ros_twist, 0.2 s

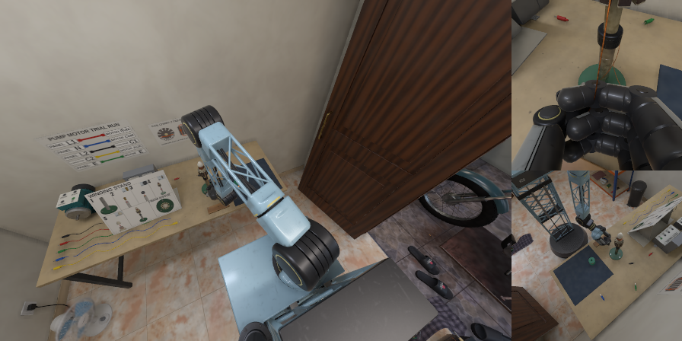R 712 183 90, 74 25 -63, 31 -95 -1, 0, tips 0 7 160, 30 -25 123, 0 -18 120, -30 -25 119. Base. Camera 10 171 1092, 57 -26 -78, -42 -91 0

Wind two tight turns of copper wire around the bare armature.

twist: {linear: {x: 0.041, y: 0.025, z: -0.116}, angular: {x: 0.01, y: 0.03, z: -0.12}}
gripper: {position: 0.000}
thumb: {thumb_x: 0.000, thumb_y: 0.000, thumb_z: 0.000}
index: {index_x: 0.000, index_y: 0.000, index_z: 0.000}
middle: {middle_x: 0.000, middle_y: 0.000, middle_z: 0.000}
ring: {ring_x: 0.000, ring_y: 0.000, ring_z: 0.000}
cmd_vel: {linear: {x: 0.000, y: 0.000}, angular: {z: 0.00}}
